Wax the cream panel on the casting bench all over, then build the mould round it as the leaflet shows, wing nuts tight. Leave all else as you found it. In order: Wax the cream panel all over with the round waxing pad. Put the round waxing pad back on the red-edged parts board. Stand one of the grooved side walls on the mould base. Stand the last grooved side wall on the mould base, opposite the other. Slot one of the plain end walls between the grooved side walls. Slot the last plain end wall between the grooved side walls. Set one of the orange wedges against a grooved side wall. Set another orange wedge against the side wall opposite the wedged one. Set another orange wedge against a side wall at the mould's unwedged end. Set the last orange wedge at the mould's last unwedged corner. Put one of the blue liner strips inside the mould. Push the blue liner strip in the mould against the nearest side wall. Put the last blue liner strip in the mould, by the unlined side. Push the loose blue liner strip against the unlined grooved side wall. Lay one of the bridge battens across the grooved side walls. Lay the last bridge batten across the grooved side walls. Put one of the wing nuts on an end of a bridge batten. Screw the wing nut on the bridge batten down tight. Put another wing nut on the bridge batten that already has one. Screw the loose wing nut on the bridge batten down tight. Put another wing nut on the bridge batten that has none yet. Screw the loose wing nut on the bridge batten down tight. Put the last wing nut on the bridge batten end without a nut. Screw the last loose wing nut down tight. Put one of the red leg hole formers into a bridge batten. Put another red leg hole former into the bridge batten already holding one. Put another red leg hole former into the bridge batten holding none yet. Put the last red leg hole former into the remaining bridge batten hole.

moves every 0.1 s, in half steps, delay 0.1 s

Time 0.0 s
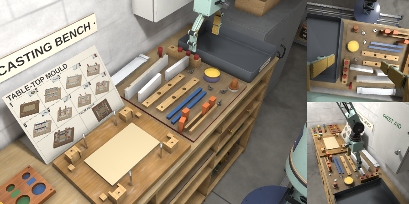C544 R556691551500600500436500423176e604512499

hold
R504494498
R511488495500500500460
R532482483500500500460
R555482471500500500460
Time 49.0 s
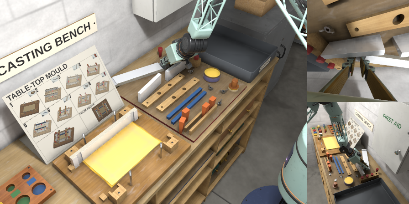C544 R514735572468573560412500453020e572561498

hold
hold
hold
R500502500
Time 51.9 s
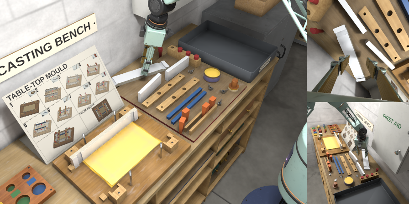C544 R486722546478597505506506400073e575557494

R466512509501466484500
R463512514501466484500
R466516516502466482500
R468518517501470484500
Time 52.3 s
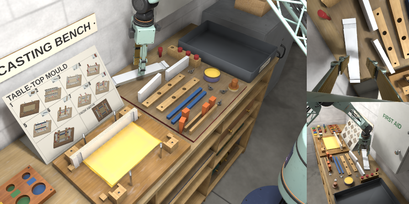C544 R479724548490600500531503405073e566567497

R470520517501478487500
R479522515502488494500
R487526509
R495522504
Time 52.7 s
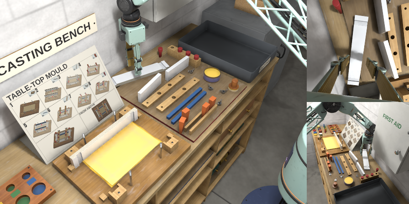C544 R473727551501600499547499412073e557578500

R496514502
R498506499502500501500
R500502500
hold
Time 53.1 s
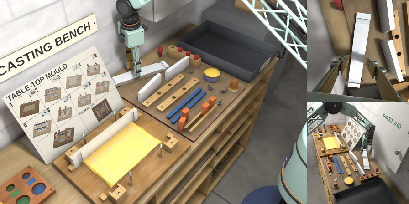C544 R472731552500600500547500412073e555580501

hold
R500512500
R499524502
R499530502
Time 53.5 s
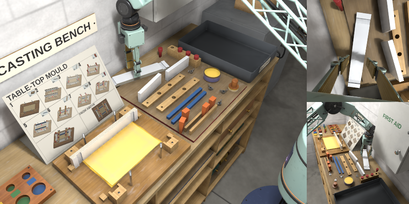C544 R472731552500600500547500412073e555580501

R500522500
R500512500
hold
hold
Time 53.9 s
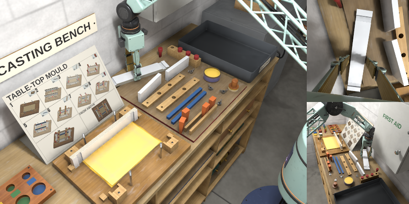C544 R472736552500600500547500412073e554583502

R500500500500500500480
hold
hold
hold
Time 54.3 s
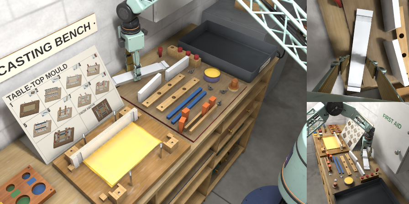C544 R472736552500600500547500412071e554583502

hold
hold
hold
hold
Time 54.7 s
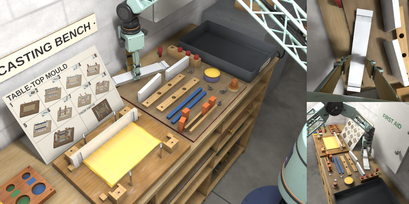C544 R472736552500600500547500412059e554583502

R498498499
R500488500
R501472498
R502446497
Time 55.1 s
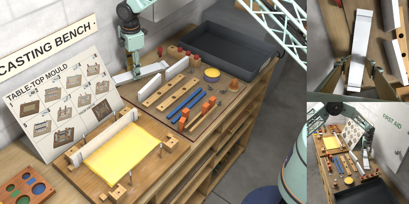C544 R472735552500600500547500412059e554583502

R503424492
R505414484497506501500
R509418475496514502500
R512428467493524503500
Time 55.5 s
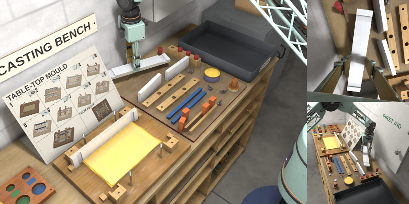C544 R472720550499600500544500410059e558575499

R516434460490532505500
R515442458488536504500
R516450456488536504500
R516456456489536502500
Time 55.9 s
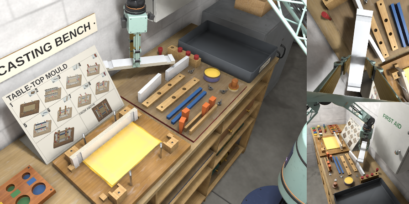C544 R476708542494600495523496403059e566564494

R516464456487536501500
R516468456487536501500
R516472456488538500500
R518472454488538500500
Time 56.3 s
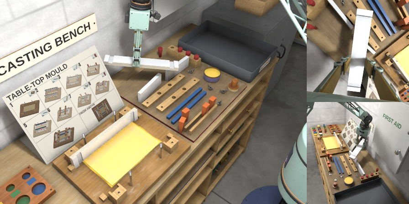C544 R479701533490599490497489401059e573556489

R518476454489536498500
R516478456488536497500
R515482455488536497500
R516484456488536497500
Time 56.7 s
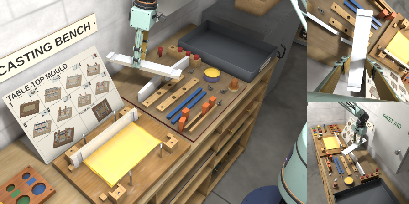C544 R482696523487598486470483406059e579550485

R516486456487536499500
R518488457487536499500
R518488454487534499500
R518492450486528500500
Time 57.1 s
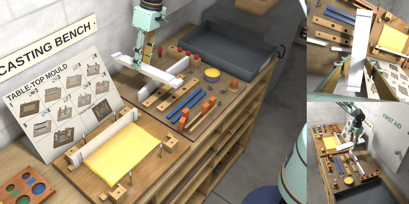C544 R486694514483597482446476419059e584545481

R521494445483520504500
R526500434479510510500
R528506423475502517500
R528512423471498519500
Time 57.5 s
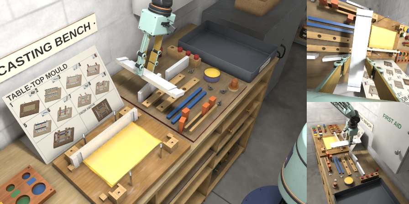C544 R490693502475593474438464430059e589540477

R528520427469498523500
R524526437468496524500
R521530445467496526500
R517538451467498526500
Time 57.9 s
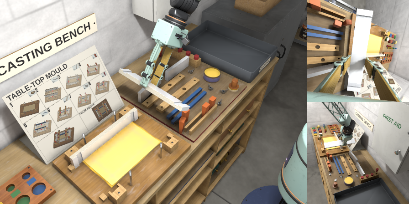C544 R495698487460581457446441439059e593539480

R515546455467498526500
R515560458470498524500
R514576464474498522500
R510586473480498516500
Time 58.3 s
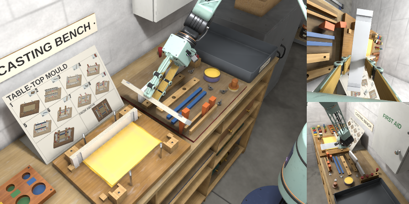C544 R498708478447563442459422453059e587548492

R506584483486498510500
R505566492
R502548497
R503526499
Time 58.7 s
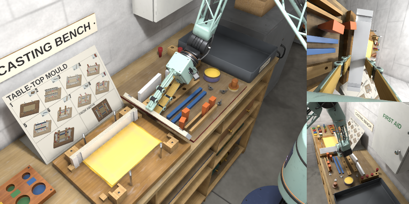C544 R499724475444553437465415460059e575564506

R501514498
R501506498
hold
hold
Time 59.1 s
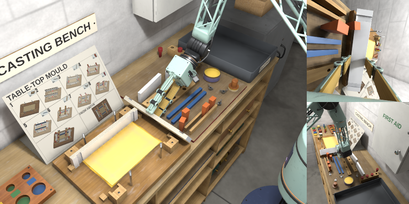C544 R500727474444555437464416459059e572567507

hold
R498504499
R497508498
R497512498
R498510499
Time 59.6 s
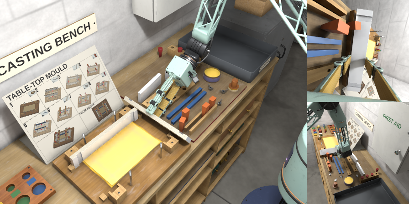C544 R499727474445555437464416459059e572568507

R498508499
R499506497
hold
hold
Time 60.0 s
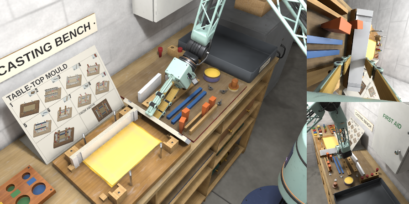C544 R499729474445554437464416459059e570569508

hold
hold
R500502500501500498510
R500502500500500500507
R500502500500500500500
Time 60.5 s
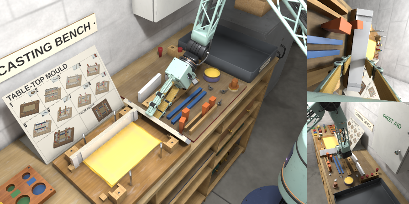C544 R499729474445555437464416459059e570569508

hold
hold
R504496505
R508492510
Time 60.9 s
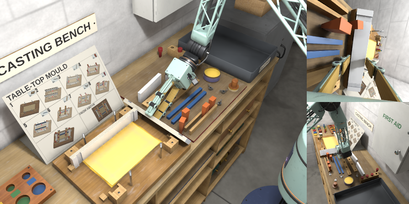C544 R499730474445555437464416459066e570569508

R512484515
R514480516501500498500
R511472509505500496500
R505470503510498492500
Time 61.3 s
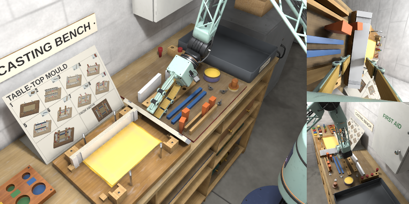C544 R501727476445555437464416459066e574567508

R499476494518498483500
R497482493524500477464
R497484491528500475500
R497488491531500474500
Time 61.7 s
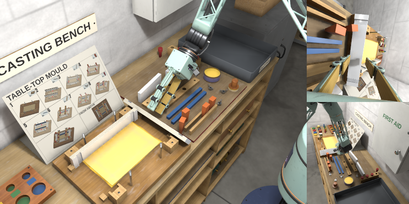C544 R502722476451566443456425450066e578556498

R495490490532500473500
R495490490532500473500
R495490490531500474500
R494492487531500474500
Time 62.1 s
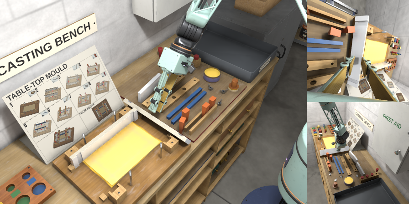C544 R501720474464584459444445437030e582546481

R494492487528500475500
R493492486527500477500
R493494486526500478500
R491494480526500478500
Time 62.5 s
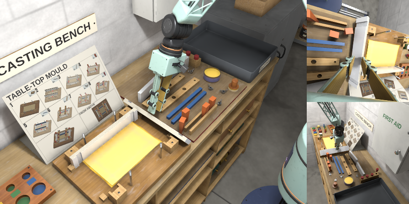C544 R500718472479595475437468429030e581542467

R490494479527500477500
R490494475528500475500
R490496472531500474500
R490498475531500474500
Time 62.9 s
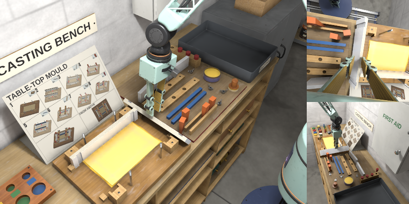C544 R498716468495600493434491425030e577542455

R491498477531500474500
R493500481531500474500
R493502481532500473500
R495504485530500472500
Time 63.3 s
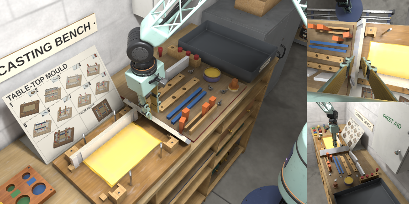C544 R496715463512598513435518426031e568547443

R496506488529500473500
R498506489528500475500
R498506489527500477500
R497512491518500483500
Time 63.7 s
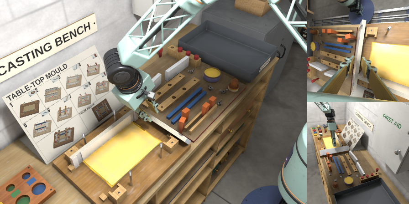C544 R494716461528590532440543432031e556557433

R500514493511500490500
R504514498
R503510499
R502506501501500498500
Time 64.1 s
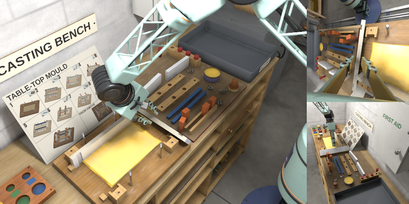C544 R494718459535584540444554437031e549564428

hold
hold
hold
R502508504
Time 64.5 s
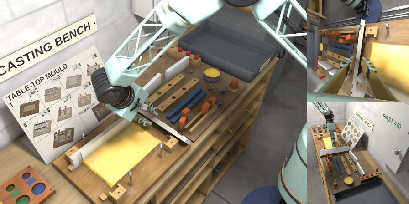C544 R494719459536584541444555437031e548565427

R506518509
R512530515
R514534519
R514530516
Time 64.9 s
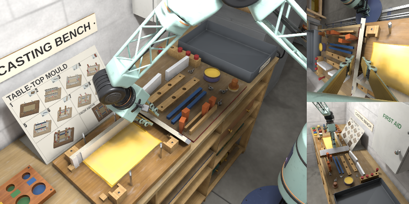C544 R495722461536584541444555437031e547566428

R508520510
R503508502
hold
hold
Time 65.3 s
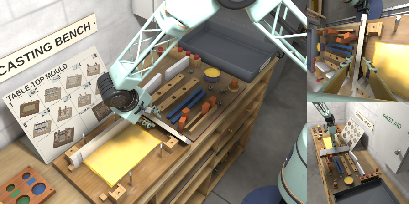C544 R497727463536584541444555437031e546568430

R500500500500500500480
hold
hold
hold
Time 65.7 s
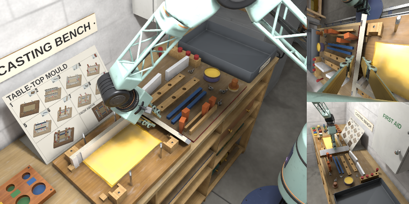C544 R497727463536584541444555437027e546568430

hold
hold
R500498500
R502488501
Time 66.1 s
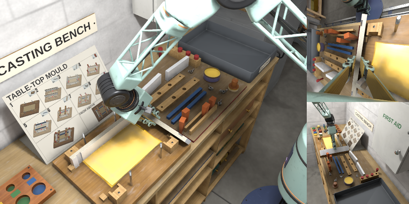C544 R497727463536584541444555437017e546568430

R502474504
R505450503
R503430499
R499414490497496498500
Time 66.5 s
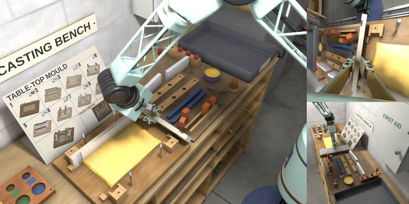C544 R498722464536584541444554437017e549565430

R495408482495492497500
R493414474489482495500
R493426467483476494500
R492440464480470494500
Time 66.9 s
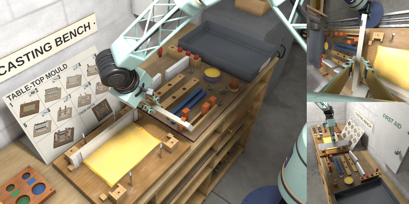C544 R497704460534586539449551431017e558555429

R489452465479470496500
R490460463479468496500
R490466463479468496500
R490472463481468497500
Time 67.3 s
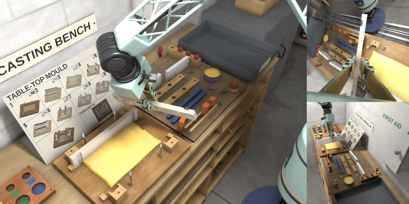C544 R495693453528590533468541415017e567548428

R489476465481468497500
R490480463479466499500
R490484463481466500500
R492484461483466501500
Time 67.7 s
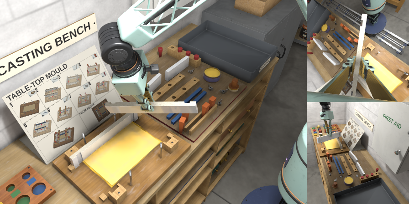C544 R493689445523594527491529405017e572544427

R489488462483466501500
R490492463483466501500
R490492463482466503500
R490494463482466503500
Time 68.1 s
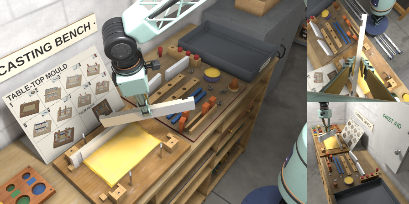C544 R491686438517596520516518403017e576541426

R490496463483464504500
R489500465485464505500
R490502463485466505500
R490504463485466505500
